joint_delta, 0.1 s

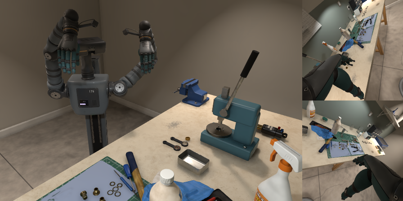R joints 159 -4 -107 35 -56 105 -141, 382 13 349, 0 0 -100, 100 0 0, 96, tips 15 -12 123, 21 106 124, 4 106 125, -13 107 122, -28 104 102. L joints 34 131 25 89 133 -106 16, 216 317 293, 0 0 -100, -100 0 0, 96, tips 15 12 123, 21 -106 124, 4 -106 125, -13 -107 122, -28 -104 102. Torso joints 576. Camera 1330 240 619, -90 10 -42, 10 99 2

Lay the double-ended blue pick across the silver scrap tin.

R503509496523506490510500 L545459474575483514532500 T525
